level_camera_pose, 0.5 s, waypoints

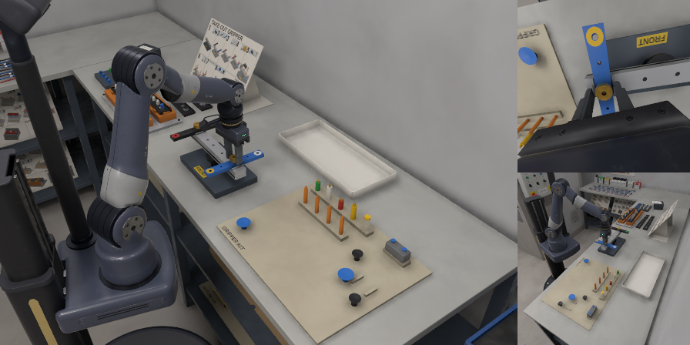R -102 843 1234, 0 100 0, -64 0 77, 38. Camera 972, -2 59 81, 100 3 0
R474711558500600500436500577038

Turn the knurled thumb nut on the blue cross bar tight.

R474711558500600500439500579000
